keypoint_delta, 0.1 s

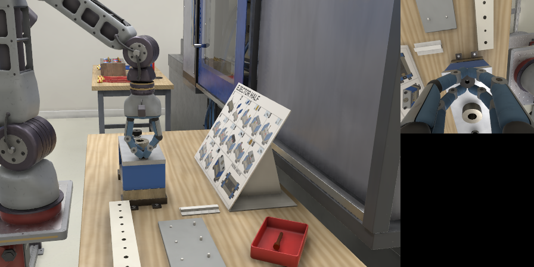R -138 354 1054, 1 100 0, -99 0 -13, 0, tips 19 -6 146, 18 6 146, -18 9 146, -18 -9 146. Base. Camera 1353, 1 28 96, 100 -2 0

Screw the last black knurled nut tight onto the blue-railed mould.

R500500500512500503488500497t499488501i500511501m500509501r500492501 B500500500
